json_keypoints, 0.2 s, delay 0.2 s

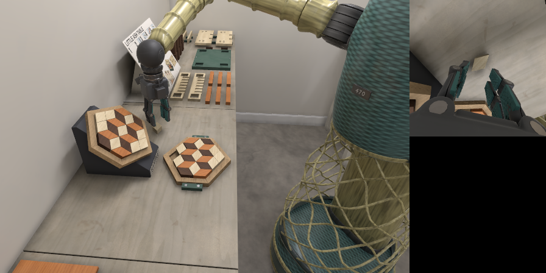R 715 -367 67, 0 1 -100, -98 -22 0, 45. Base. Camera 901 471 584, -33 -74 -58, -92 40 0
{"arm": {"points": [715.7, -367.6, 186.8, 747.1, -359.6, 66.7, 683.5, -373.8, 66.8]}, "base": [0.0, 0.0, 0.000]}

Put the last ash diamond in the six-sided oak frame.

{"arm": {"points": [720.0, -385.2, 178.3, 751.2, -377.4, 58.2, 688.0, -393.2, 58.4]}}
